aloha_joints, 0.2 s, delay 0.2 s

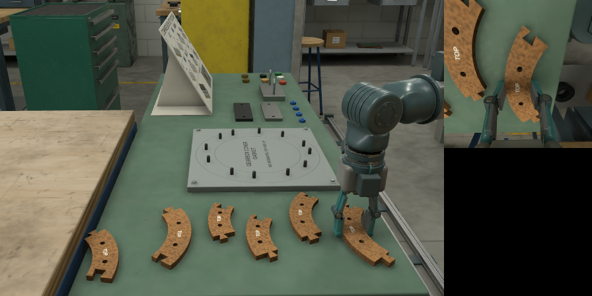R joints -21 89 79 71 0 -89 110, 621 214 17, 0 0 -100, -100 -1 0, 41. Torso joints 616. Base. Camera 870 862 473, -2 -91 -42, -100 2 0
[-0.359, 1.551, 0.079, 0.071, -0.001, -1.551, 1.919, 0.43, 0.616, 0.000, 0.000, 0.000]

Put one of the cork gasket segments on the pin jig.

[-0.295, 1.654, 0.080, 0.072, -0.006, -1.578, 1.845, 0.33, 0.616, 0.000, 0.000, 0.000]
